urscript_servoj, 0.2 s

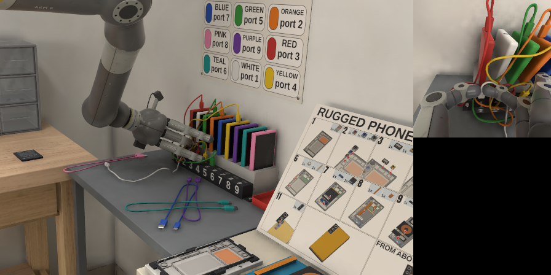R joints 27 87 42 93 44 -85 65, 794 -41 67, 81 -40 -43, -41 -91 7, 2, tips 0 -14 157, 30 115 166, 0 10 159, -30 107 170. Torso joints 918. Base. Camera -263 -810 473, 80 53 -29, 56 -83 4
servoj([0.4672, 1.5170, 0.7410, 1.6160, 0.7724, -1.4799, 1.1326])
rq_move(252)
set_thumb([0.000, -0.014, 0.157])
set_index([0.030, 0.115, 0.166])
set_middle([0.000, 0.010, 0.159])
set_ring([-0.030, 0.107, 0.170])
set_torso([0.918])
set_base([0.000, 0.000, 0.0000])

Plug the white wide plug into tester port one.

servoj([0.4651, 1.5309, 0.7277, 1.5956, 0.7519, -1.4533, 1.1307])
rq_move(253)
set_thumb([0.000, -0.014, 0.158])
set_index([0.030, 0.121, 0.161])
set_middle([0.000, 0.010, 0.160])
set_ring([-0.030, 0.117, 0.163])
set_base([0.000, 0.000, -0.0004])
